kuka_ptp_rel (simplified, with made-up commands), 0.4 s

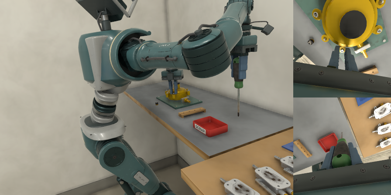R joints 109 90 -87 118 -79 111 -131, 319 -418 229, -2 -1 -100, -32 -95 2, 32. L joints 86 24 -94 113 84 -86 128, 364 38 73, 0 -1 -100, 63 -78 1, 15. Torso joints 399. Base. Camera -234 -866 380, 41 87 -29, 88 -45 -11

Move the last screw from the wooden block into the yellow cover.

R: PTP_REL {A1 0.72, A2 -2.08, A3 1.24, A4 0.53, A5 1.91, A6 1.24, A7 0.14}
R: GRIP(0.0)
L: PTP_REL {A1 1.47, A2 0.78, A3 1.60, A4 0.65, A5 2.11, A6 -1.48, A7 0.67}
